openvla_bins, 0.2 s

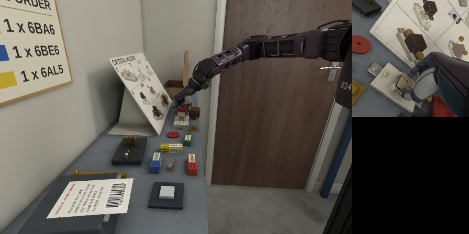R 23 -17 765, 0 93 37, -100 -3 8, 15, tips 12 20 104, 13 57 105, 6 37 57, -8 34 51, -17 33 46. Base. Camera 310, 0 -93 -37

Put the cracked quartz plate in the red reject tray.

128 117 134 128 128 128 1 128 128 128 128 128 128 128 128 128 128 128 126 128 128 127 128 128 128
